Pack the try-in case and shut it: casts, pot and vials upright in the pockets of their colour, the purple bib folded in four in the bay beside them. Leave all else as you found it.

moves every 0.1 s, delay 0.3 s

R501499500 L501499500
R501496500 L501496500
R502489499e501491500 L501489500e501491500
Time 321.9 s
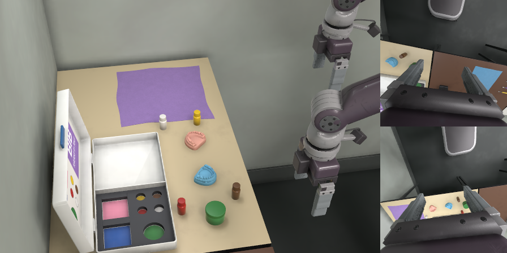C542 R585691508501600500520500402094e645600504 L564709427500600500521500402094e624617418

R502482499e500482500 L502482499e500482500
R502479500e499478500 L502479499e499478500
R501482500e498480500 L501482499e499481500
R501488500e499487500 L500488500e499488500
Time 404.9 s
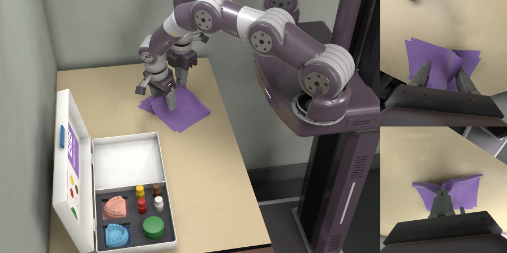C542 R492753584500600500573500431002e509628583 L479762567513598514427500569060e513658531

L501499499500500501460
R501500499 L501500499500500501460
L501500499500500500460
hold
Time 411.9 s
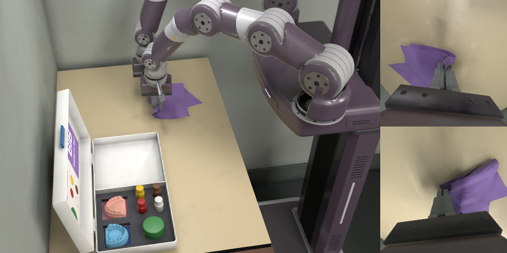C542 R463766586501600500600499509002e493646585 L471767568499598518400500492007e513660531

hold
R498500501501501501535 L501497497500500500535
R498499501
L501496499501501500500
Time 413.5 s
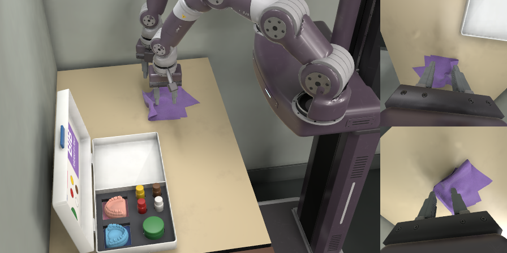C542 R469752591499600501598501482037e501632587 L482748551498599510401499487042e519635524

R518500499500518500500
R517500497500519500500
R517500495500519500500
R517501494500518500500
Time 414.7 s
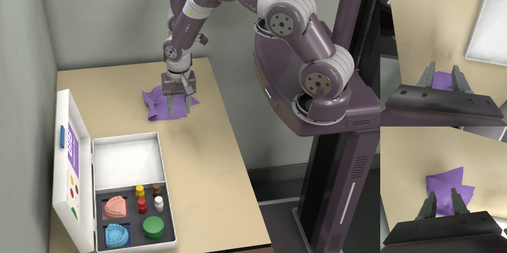C542 R489754587500600501552501415037e507628585 L491747540500600500402501482042e522630522

R515502491499517500500
R509501495499511500500
hold
hold
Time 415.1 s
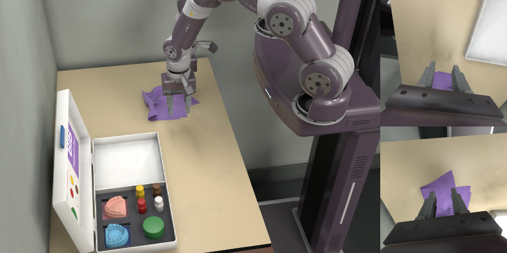C542 R496755583500600502527502404037e511629582 L491747540500600500402501482042e522630522

hold
hold
R503512500
R505526502
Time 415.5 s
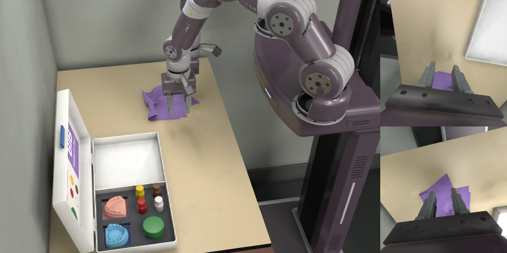C542 R498755582500600501518501402037e511629581 L491747540500600500402501482042e522630522

R505530502
R503526501499500501500
R501518500
R500510499
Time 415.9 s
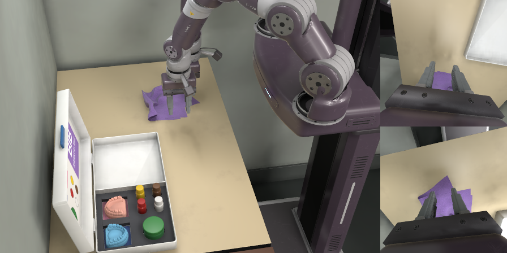C542 R499761582501600501518501402037e510635582 L491747540500600501402500482042e522630522

R501506499
R501504499
R501503499
hold
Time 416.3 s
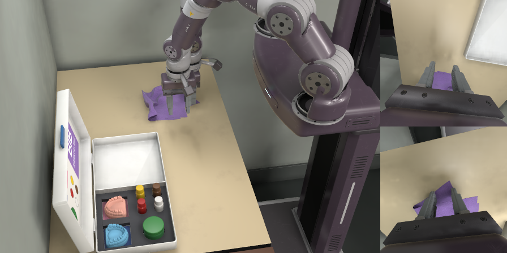C542 R499770583500600500518500402037e508643583 L491747540500600500402501482042e522630522

hold
R501504500501500500490
R501504500501500500490 L501500499
R501504499501500500490
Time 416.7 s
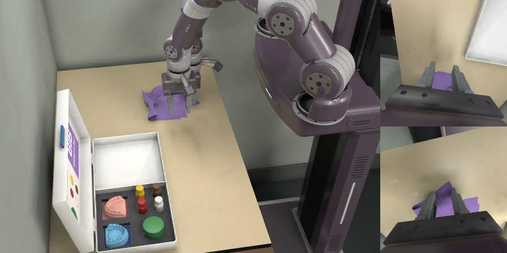C542 R499770583500600500518500402037e508644583 L491747540500600501402500482042e522630522

R501504500500500499490
R501504500500500499490
R501503501501500499491 L500500501
R501494501501500500493 L500500504
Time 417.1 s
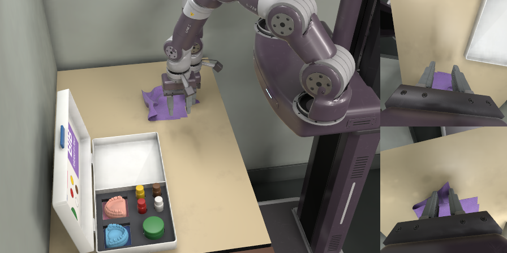C542 R499770582499600500518500402024e510644582 L491748540500600501402500482042e522630522

R501485503500499500500 L500501507
R501484509500494500495 L500501510
R500488514501488500500 L499502512500500501500
R500493517501484500500 L499503515
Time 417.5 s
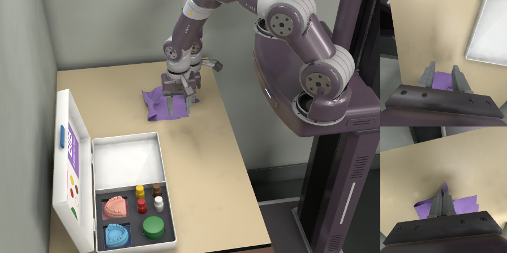C542 R499769583500600500518500402005e510643582 L491748541500600501402501482042e522631522

R501496518500483500500 L499504516
R500497518500483500500 L499504517500500500500
R499497518501483500500 L498504518
R498497518501483500500 L499504518
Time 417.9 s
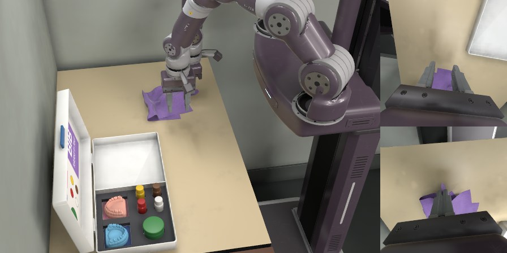C542 R499765588500600500533501406002e510638587 L490749546500600500402500482042e522633525

R498496518501483500500 L500504517
R497496518501483500500 L499503517
R496496517501483500500 L499503515
R496496517501483500500 L499503513
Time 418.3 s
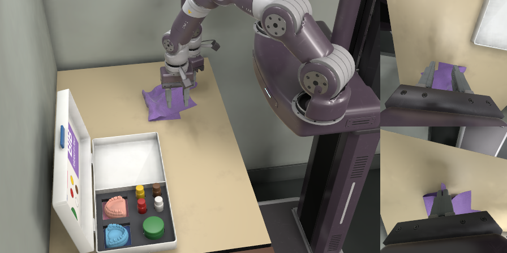C542 R498764596500600500556500417002e508637594 L489751554500600500402500482042e522637530

R496496517501483500500 L499502511
R495495517501484500500 L500502508500499500500
R495496515501485500500 L500501506
R497497508501491500500
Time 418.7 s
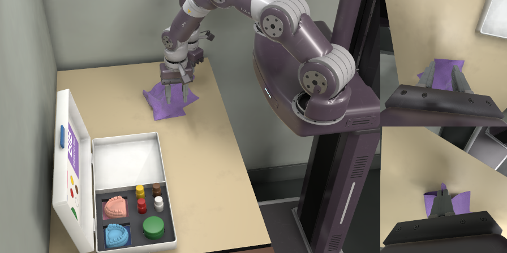C542 R497763604500600500575500434002e506636600 L488753561500600500402500482042e522641534

R500498502 L501499500
hold
R501499499500500500500 L501499499
hold
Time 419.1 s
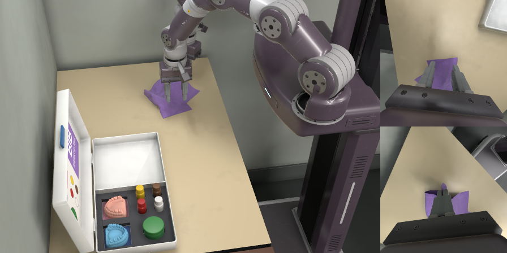C542 R494761610500600501587500451002e504635605 L488754564500600500402500481042e522643535

hold
hold
hold
R501499499500492500500 L506501510506500501500
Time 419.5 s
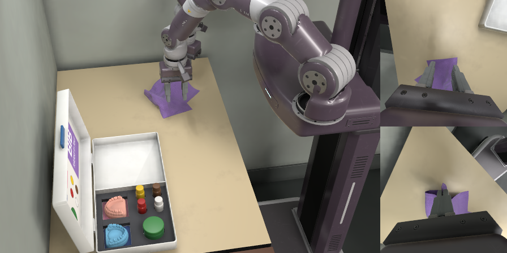C542 R494761610500600501587500451002e504635605 L488754564500600500402500481042e522643535

R501499500500484500500 L510504521511500502500
R501499500500481500500 L512505527514499503500
R501499500500482500500 L513505528515499503500
R501499500500482500500 L513504529516499503500
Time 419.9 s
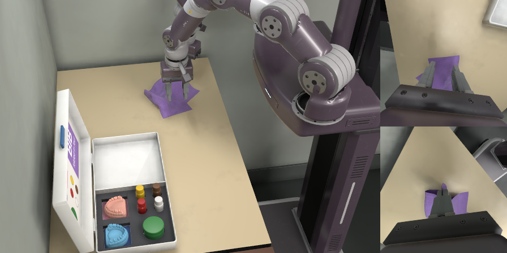C542 R494761610500600501591500458002e504634605 L489755567499600505402500481042e522643535

R501499500500481500500 L513504529517499503500
R501499500500481500500 L512504529517498504500
R501499500500482500500 L511503528516498504500
R501500500500482500500 L510502525514499503500
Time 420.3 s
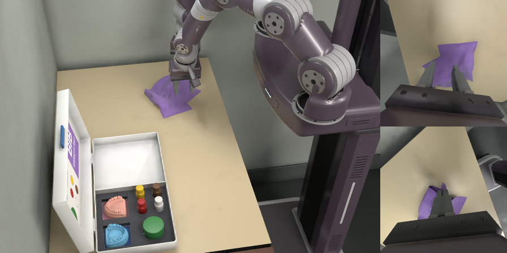C542 R494761610500600500599500484002e503634606 L494757579495596526402500480042e525643537

R501499500500483500500 L509501521512499503500
R501499500500489500500 L506500512508500502500
L503499504
hold
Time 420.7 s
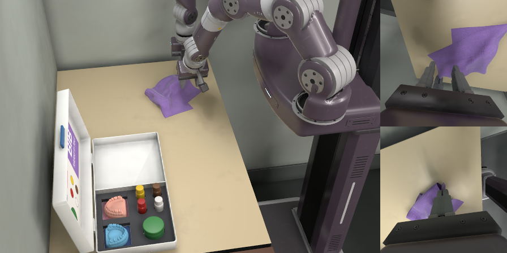C542 R494761611500600500599500512002e502634607 L498759590489589544403499477042e531650536

hold
hold
L504508505
L506518510501499499500
L505521508
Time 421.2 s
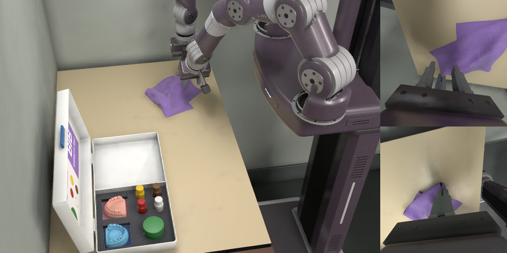C542 R494761611500600500598500518002e502634607 L499759592488587548403499477042e534653534

L503518504
L502513501
L501508499e498507503
L501505499
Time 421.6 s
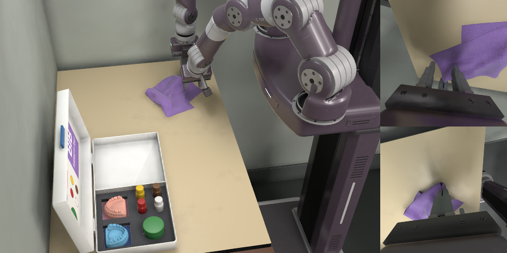C542 R494761611500600500598500518002e502634607 L500766595489587549403501476042e534659536

L501505499
L502506498
L502506498
hold
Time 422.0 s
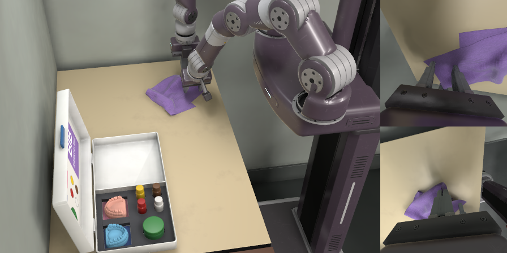C542 R494761611500600500598500518002e502634607 L500769595488586549403500476041e534663537

hold
L502506498499500499490
L502507498500500499490
L502507498500500498490
L503507498499500498490
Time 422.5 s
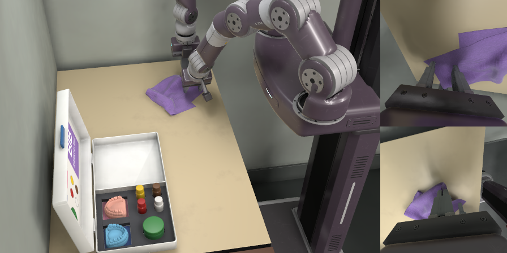C542 R494761611500600500598500518002e502635607 L500769595487586549403499476041e534663537

L504507498499500498490
L504505498500501498490
L505496496500501498491
L505486493499500499494
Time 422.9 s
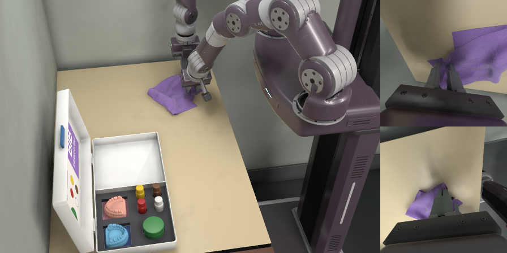C542 R494761611500600500598500518002e502635607 L499769595487586549403499476022e534663537

L503477494
L503476493500500499495
L502485495
hold
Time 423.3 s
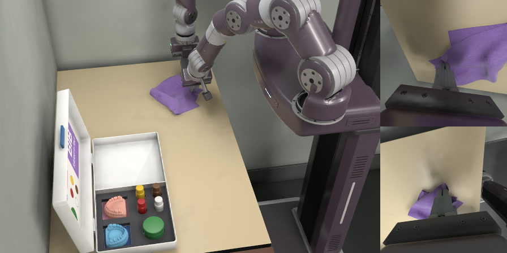C542 R494762611500600500598500518002e502635607 L500767594488586549403500476002e535660536

L501499499
hold
hold
hold
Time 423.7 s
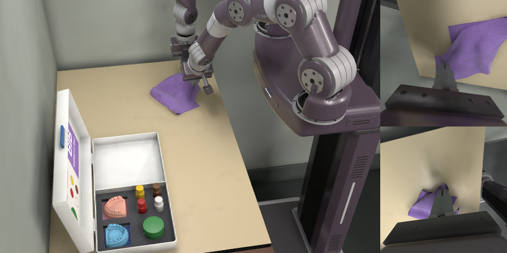C542 R494761611500600500598500518002e502634607 L501761593489587549403501476002e535654535

hold
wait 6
R494487500501498501500 L496489490499500502500
R487475500502496502500 L491478479498501504500
R482465499503495502500e505471488 L487469471497502505500
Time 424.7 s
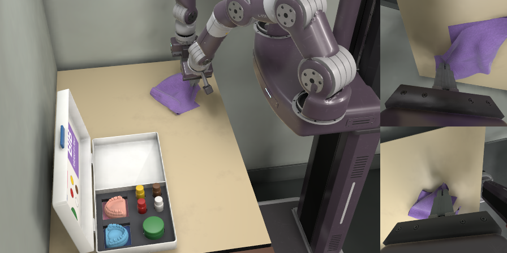C542 R494761611500600500598500518002e502634607 L501761593489587549403501476002e535654535

R478459499503495501500e512469485 L484464466497502506500e499482491
R472450497502494502500 L482462465496502506500
R469448494502493502500 L481461465496502506500
R469457495502493502500 L478462468495502506500
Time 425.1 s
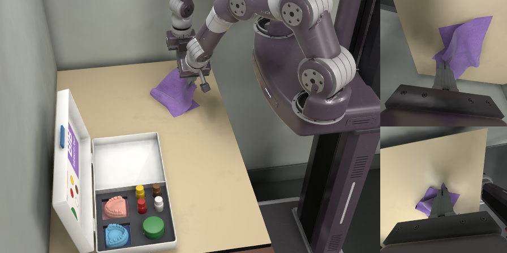C542 R490754611498600503598501522002e502628605 L497753586485587547403495478002e535646530

R468462496503494502500 L473462472495502506500
R466463495503494502500 L468463476496501506500
R466464494503494502500 L465464478496501506500
R465465493503494502500 L464465479495502506500
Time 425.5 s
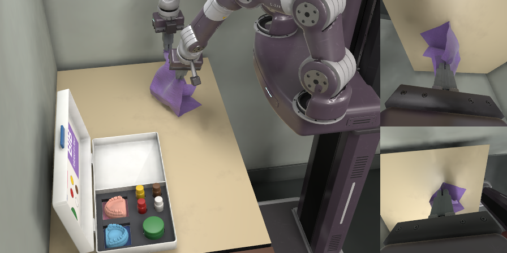C542 R477735610495600506595502531002e509614598 L488737572479588543403486482002e536632520

R465465493503494502500e500499494 L463465480495502507500e487478493
R465466494503494502500 L463465481496502507500
R465466494503494502500 L463465482496502506500
R465466493503495502500 L463464483496501507500
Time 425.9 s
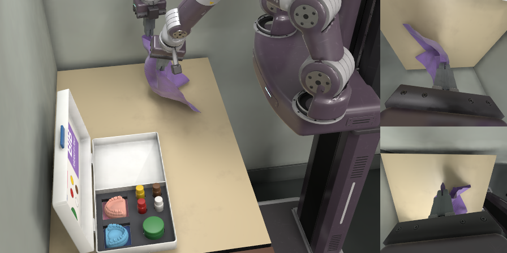C542 R462719608492599510592503539002e512610592 L473721563473588539404477485002e532621515

R466467493503495502500 L464466483496501507500
R473473494503495502500 L470471485497501505500
R481480496502497502500 L478478489498501504500
R490489498501498501500 L489487494
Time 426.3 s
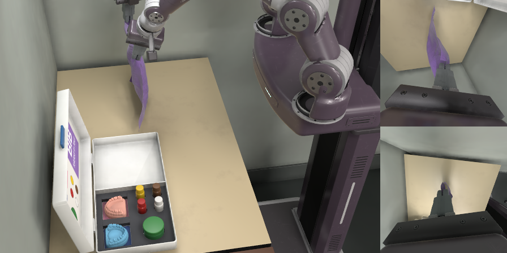C542 R446705605489598514588503547002e511610589 L457707555466587535406467490002e529616511

R498495499
hold
hold
hold
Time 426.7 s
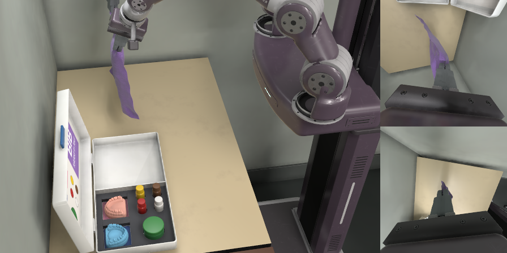C542 R437697604487598516586503551002e508612588 L447697551462586533408462493002e527615509

hold
L501499499
R501499499
hold
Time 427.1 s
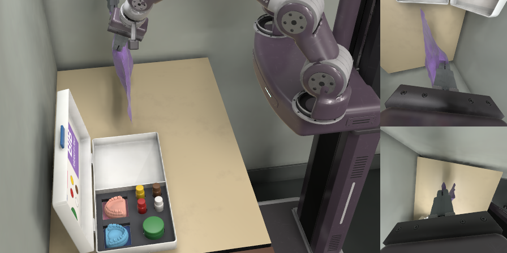C542 R437696604486598516586504552002e508612588 L447697551461586533408462492002e527615509

hold
hold
hold
hold
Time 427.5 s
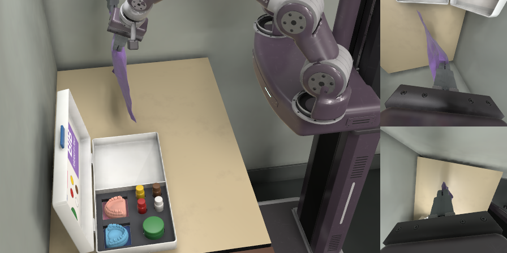C542 R437696604486598516586504551002e508612588 L447697551462586533408462492002e527615509

hold
hold
hold
hold
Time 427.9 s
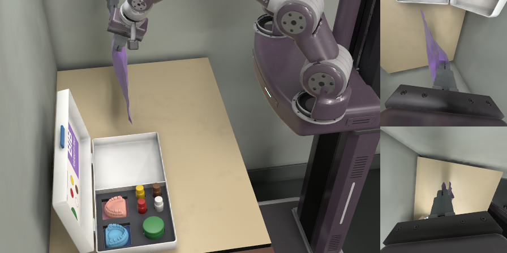C542 R437696604486598516586504551002e508612588 L447697551462586533408462492002e527615509

hold
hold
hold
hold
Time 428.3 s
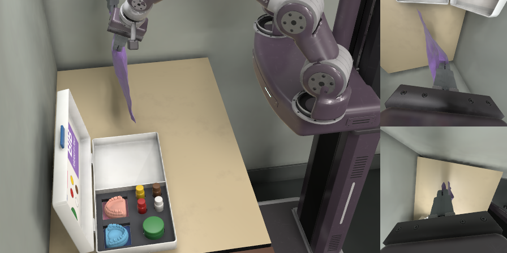C542 R437696604486598516586504551002e508612588 L447697551461586533408462492002e527615509

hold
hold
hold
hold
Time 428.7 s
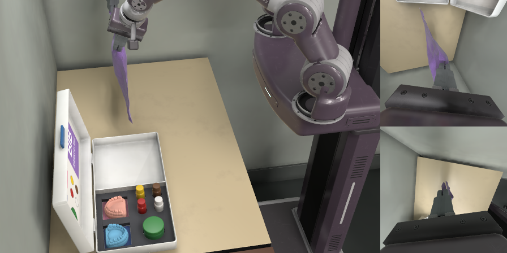C542 R437696604486598516586504551002e508612588 L447697551462586533408462492002e527615509

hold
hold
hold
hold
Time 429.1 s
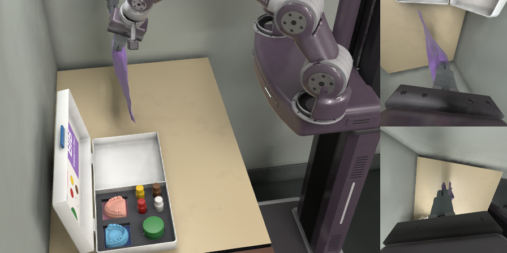C542 R437696604486598516586504551002e508612588 L447697551462586533408462492002e527615509

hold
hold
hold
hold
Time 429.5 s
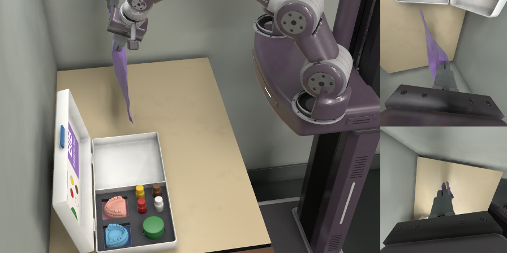C542 R437696604486598516586504551002e508612588 L447697551461586533408462492002e527615509

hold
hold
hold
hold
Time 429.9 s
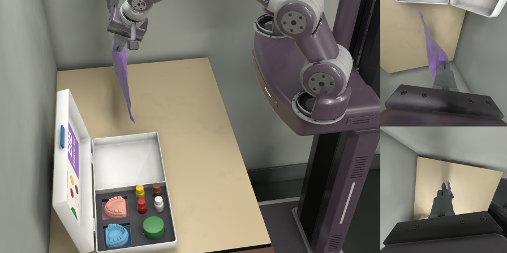C542 R437696604486598516586504551002e508612588 L447697551462586533408462492002e527615509

R507512502 L508512500499500500500
R514526504 L515525501
R521534506500501500500 L522533503499500499500
R527536506499501499500 L528536504499500498500
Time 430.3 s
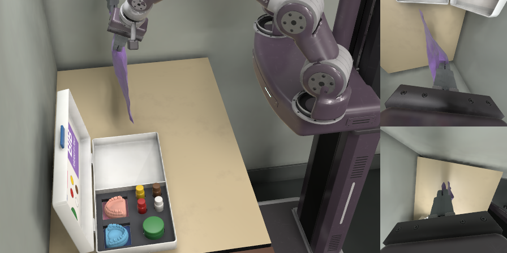C542 R437697604486598516586504552002e508612588 L447698551461586532408462492002e527615509

R534537506498500498500 L534538505499501496500
R538536506497500498500 L538537506498501494500
R540537507497500498500 L540537506498501493500
R540536507497500497500 L541537507498501493500
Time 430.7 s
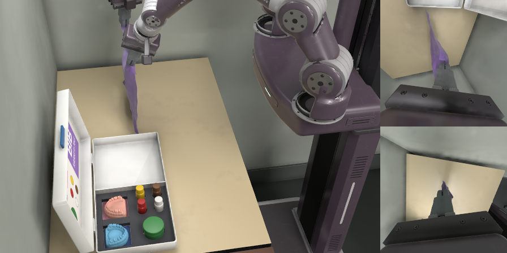C542 R447712607488598514586503551002e508612589 L457713553464588531407464493002e527618512

R540536506497500497500 L540537506498501493500
R539536506497500497500 L540537506499501493500
R539537506497500497500 L540537506499501493500
R540536507497500497500 L540536507498501493500
